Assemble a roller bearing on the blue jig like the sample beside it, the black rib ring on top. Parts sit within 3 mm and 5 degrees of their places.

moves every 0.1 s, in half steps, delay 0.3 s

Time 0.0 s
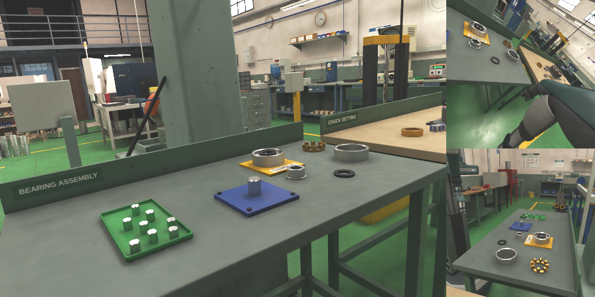C513 R612537385500600500531500595096t515488623i521606624m504606625e619407396

hold
B504500500
B513500500
B526500500
B538500500
B548500500
B556500499
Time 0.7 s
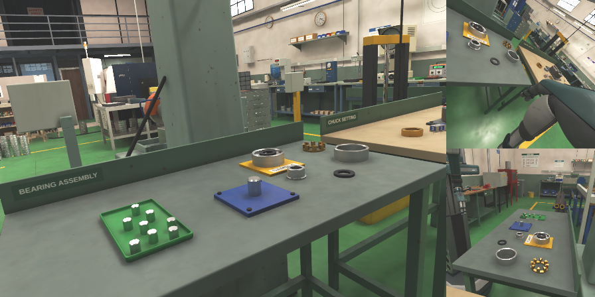C513 R610537389500600501531500595096t515488623i521606624m504606625e618407402

B561500499
B562500500
B560500500
B557500500
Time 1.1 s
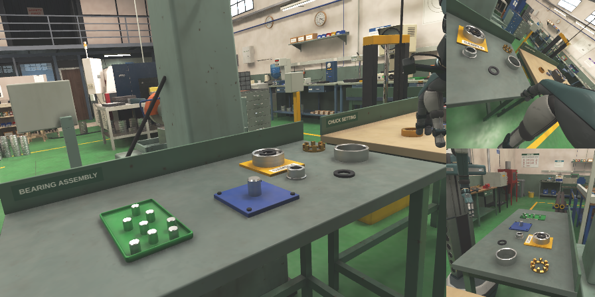C513 R603537413500600500531500595096t515488623i521606624m504606625e611407424

B550500499
B541500499
B529500500
B517500500
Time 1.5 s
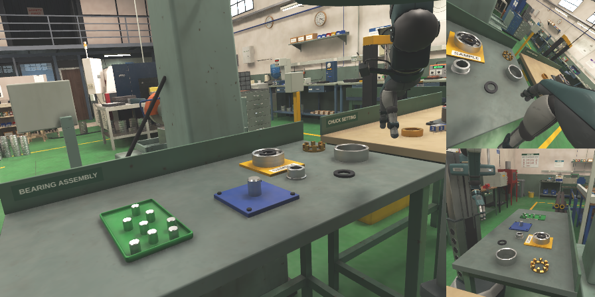C513 R596537437500600500531500595096t515488623i521606624m504606625e604407448

hold
hold
hold
hold
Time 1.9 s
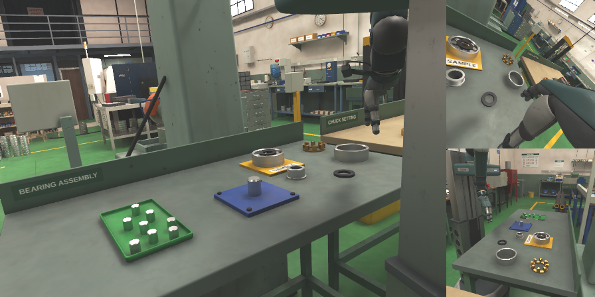C513 R594537445500600500531500595096t515488623i521606624m504606625e602407457

hold
R489504508500494500500t500509501i500491501m500491500
R476510513500488500500t500512501i500488501m500488500
R456518525500480500500t500514501i500487500m500488500
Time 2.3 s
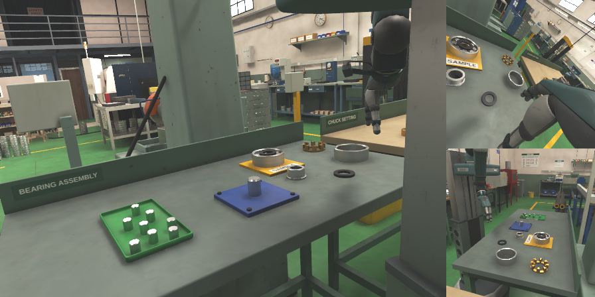C513 R594537445500600500531500595096t515488623i521606624m504606625e602407456

R439524537500474500500t500505500i500497500m500499500
R427528544500470500500t500510501i500494501m500496500
R419530546500468500500t500503500i500497500m500495500
R416532547500470500500m500495500
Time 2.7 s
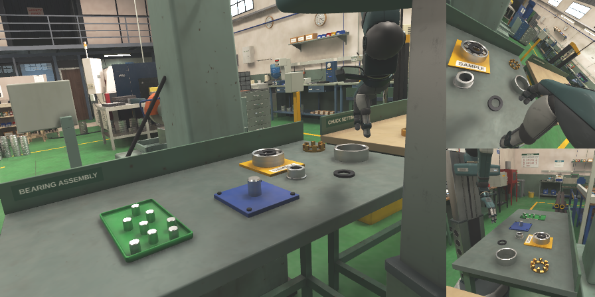C513 R586541450500600500517500599076t515502625i521592625m504594625e591409460

R416532547500472500500t500502500m500499500
R415532549500472500500t501517499i500491500m500495500
R416530547500474500500t500504500i500496500m500498500
R426530541500480500500t500495500i500502500
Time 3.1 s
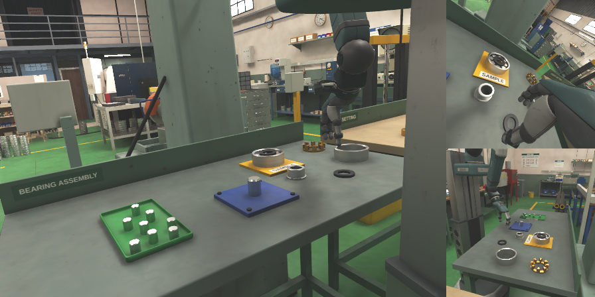C513 R568548461500600500494500600068t515506625i521589625m504590625e572412462

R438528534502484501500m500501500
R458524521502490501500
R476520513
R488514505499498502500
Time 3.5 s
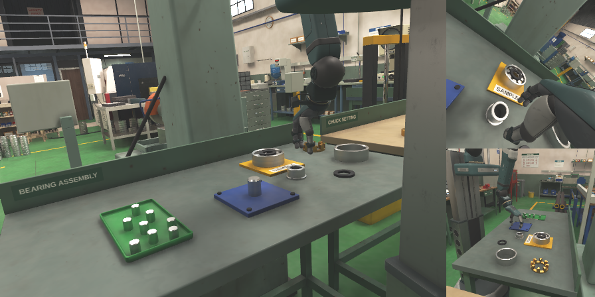C513 R552555470501600500478500597065t515508625i521587626m504588625e558416460

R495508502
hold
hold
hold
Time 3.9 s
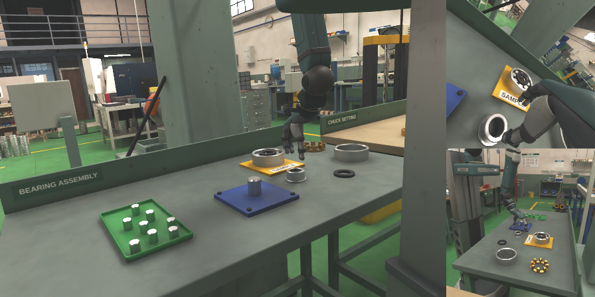C513 R549558472500600500475500597067t515506625i521588625m504588625e556418460

R498498490500498500500
R496496478500496500500
R494498468502496501500
R493502465500496500500
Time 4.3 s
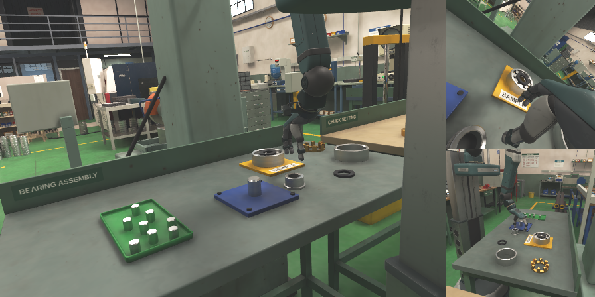C513 R549558471500600500475500597067t515506625i521588625m504588625e555419460

R493508474500496500500
R496512485
R499512493500498500500
R499508497
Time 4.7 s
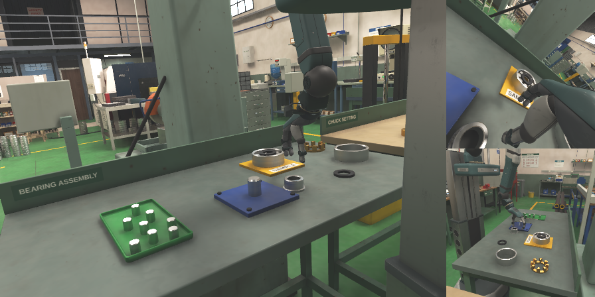C513 R547558464500600500472500596067t515506625i521588625m504588625e553421460

R500504500
hold
R500500500
hold
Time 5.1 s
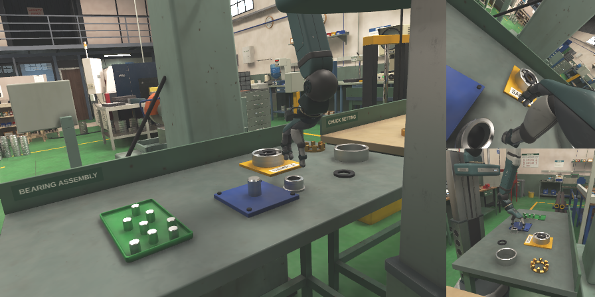C513 R547560463500600500471500596067t515506625i521588625m504588625e552423460

R499498497
R497490487500498500500
R493482474500496500500
R486486453500490500500
R481496435500486500500
R483506445500488500500
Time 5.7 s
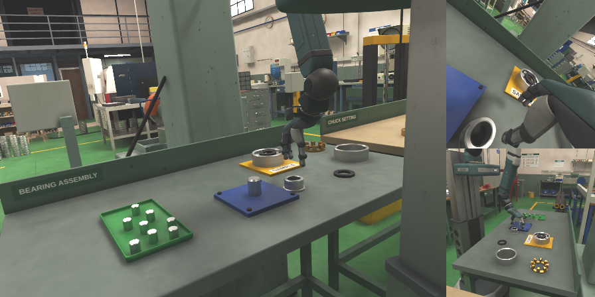C513 R546558461500600500469500595067t515506625i521588625m504588625e551421459

R488512462500492500500
R494512481
R497510492
hold
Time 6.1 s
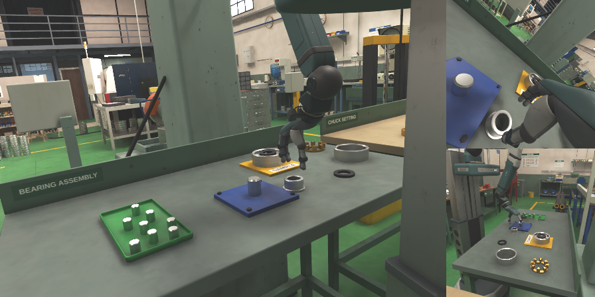C513 R543559449500600500461500592067t515506625i521588625m504588625e544425457

R498502499500500500500
hold
hold
R501510498
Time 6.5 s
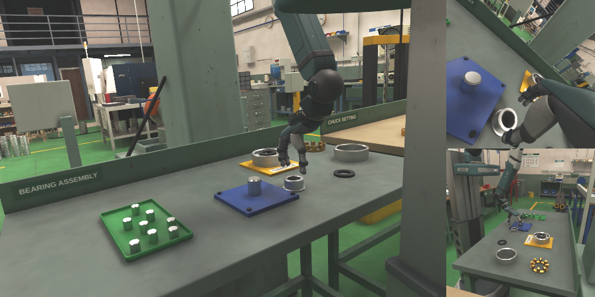C513 R543560448500600500461500592067t515506625i521588625m504588625e543427457

R500522496
R499532497
R500538500
R500530500
R500520500t500503500i500496500m500495500
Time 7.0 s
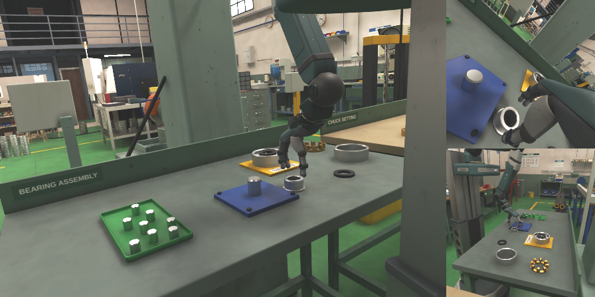C513 R543564448500600500461500592067t515506625i521588625m504588625e543432457

R500512500
R500506500i500495500m500495500
Rt500502500i500495500m500495500
Rt500503500i500495500m500495500
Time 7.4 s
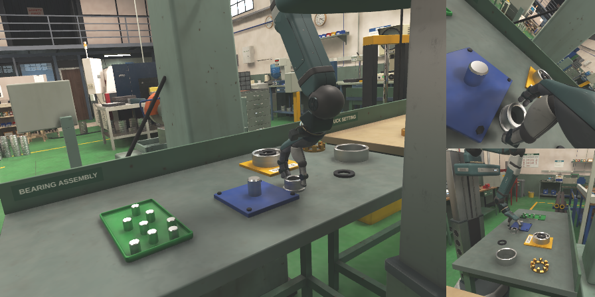C513 R543570448500600500461500592064t515507625i521586625m504586625e543437456

Ri500495500m500495500
Rt500503500i500495500m500498500
Rt500503500i500501500m500501500
Rt500504500
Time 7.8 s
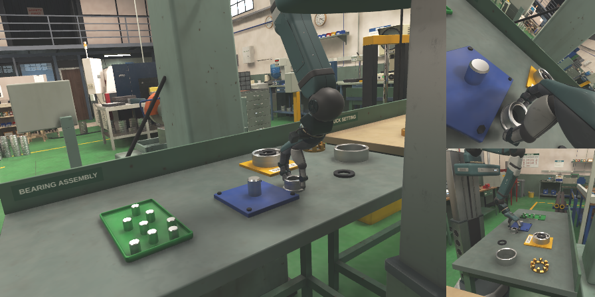C513 R543570448500600500461500592056t516509625i521581626m504580625e543437456

Rt500504500m500501500
Rt500504500
Rt500500499
Rt500508498i500495499m500497499
Rt501519496i500487498m500493498
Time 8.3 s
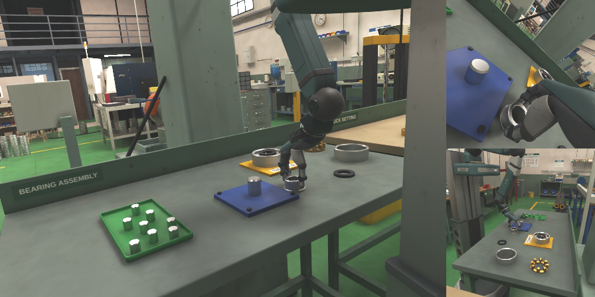C513 R543570448500600500461500592049t516516624i521579625m504579625e543437456

Rt502529493i499481496m500490497
Rt502531492i499480496m500489498
Rt502532492i499478496m500488498
R500496500
R500484500t502532491m501488497
R500468500
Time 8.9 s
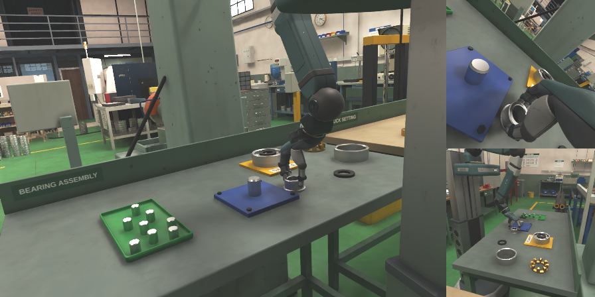C513 R543570448500600500461500592044t515518624i521577625m504577625e543437456

R498444499500498500500
R493424496498496499500
R468428488500488500500
R442446478500476500500
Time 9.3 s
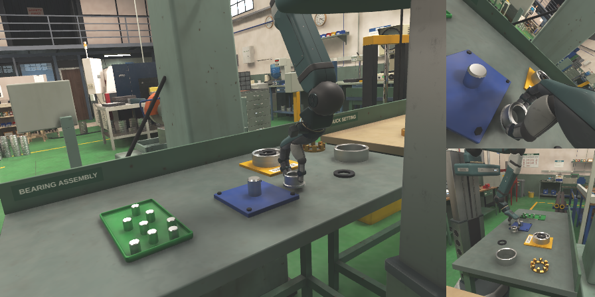C513 R543565448500600500461500592044t515518624i521577625m504577625e543434457

R421470470500470500500
R414490466500468500500
R420500467500472500500
R431502472499476502500
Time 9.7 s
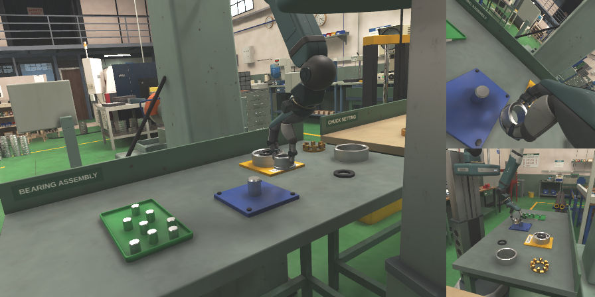C513 R532552444500600500447500585044t515518624i521577625m504577625e532417450

R453504478499484502500
R469506487500490500500
R484508492500494500500
R493506496
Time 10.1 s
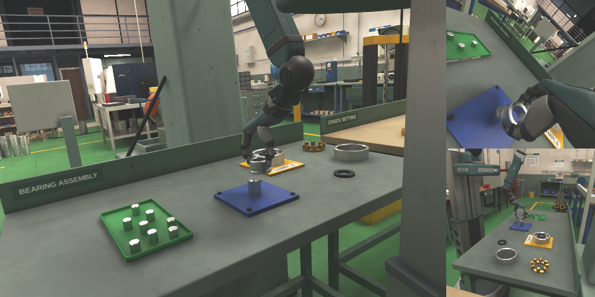C513 R517552438500600500432500574044t515518624i521577625m504577625e520416441

hold
hold
hold
R500506500
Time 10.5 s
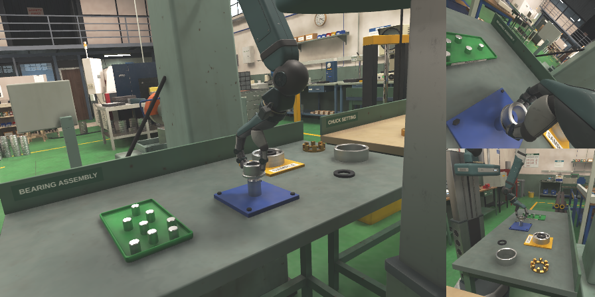C513 R515554437500600500430500572044t515518624i521577625m504577625e518417439

R500514500
R501520498
R503526499
R500532500
R500536500t504532491i499479495
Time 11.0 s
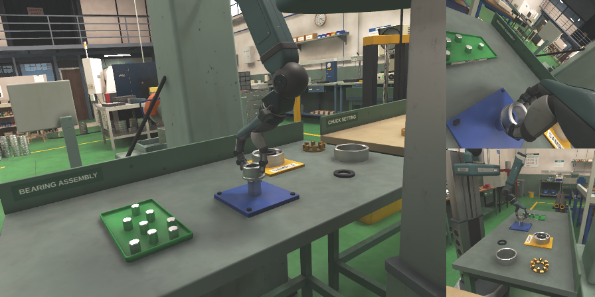C513 R515556437500600500430500572044t515518624i521577625m504577625e518421439

R500532500
R502524501
R502514501
R501508498
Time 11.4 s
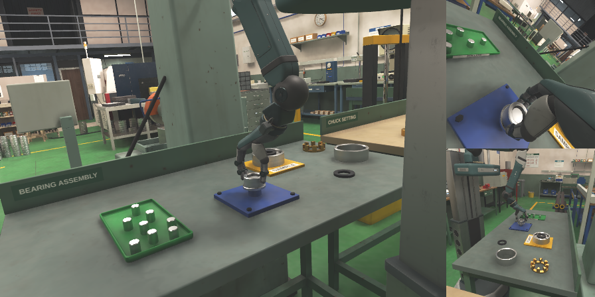C513 R515564437500600500430500572044t516518624i521577625m504577625e517428440

hold
hold
hold
R500500500t501517497i500489498m500494499
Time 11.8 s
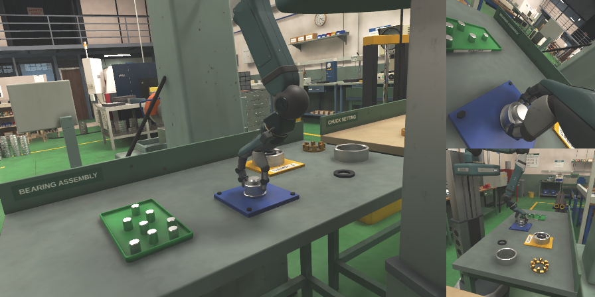C513 R515567437500600500430500572044t516518624i521577625m504577625e518431440

Rt500501500i500500501m500499500
R500498500t500498500i500502500m500502500
Rt500496500i500504500m500504500
Rt500489499i500510499m500510499
Rt499490500m500509500
Rt499495500i500504500m500504500
Rt499497500i500502500m500503500
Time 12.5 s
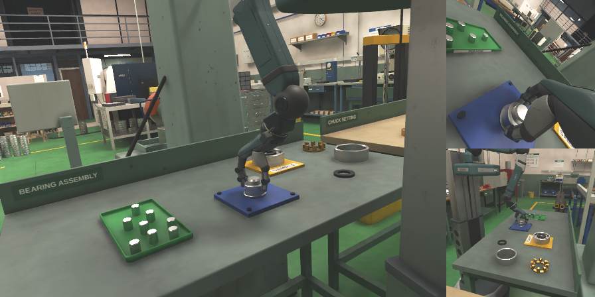C513 R515567437500600500430500572056t516512624i521583626m504582625e517431440

R502488501t500487500i500513500m500513500
R503470504500502500500t500482499i500515500m500519500
R513458520499510502500
R526452542499518502500i500506499
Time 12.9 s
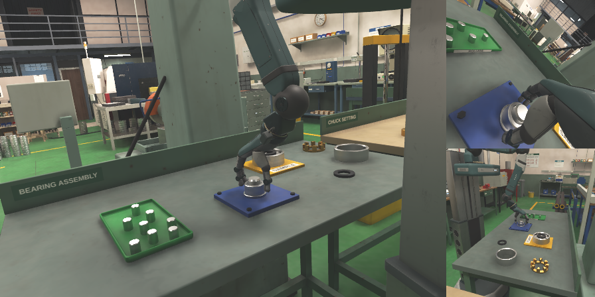C513 R515567437500600500430500572069t515505624i521589625m504589625e517431440

R541466565499526502500
R552486580499530502500
R556498589499532502500
R558500589499532502500
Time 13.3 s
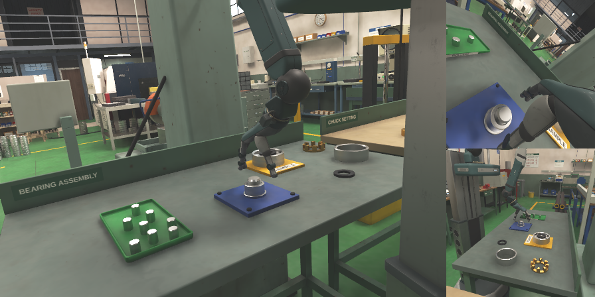C513 R520557445499600499440500580096t515488623i521604625m504606625e525420445

R560500590499530502500
R560500590499528502500
R560500590499526502500
R560498590499526502500
